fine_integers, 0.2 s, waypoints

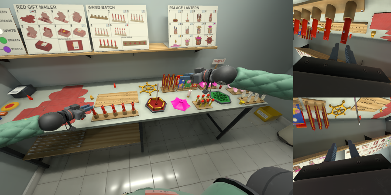R 650 -329 303, 78 46 -42, -51 86 0, 36. L 636 297 135, 79 -45 -42, 49 87 0, 21. Base. Camera 140 -13 613, 74 -11 -66, -15 -99 0
64950,-32931,30263,-5298,19521,3415,3645,63594,29712,13509,5142,19573,-3328,2132,0,0,0

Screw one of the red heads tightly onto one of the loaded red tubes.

64903,-32015,29709,-5294,19521,3420,3645,63594,29701,14687,5165,19584,-3307,2132,0,3,0
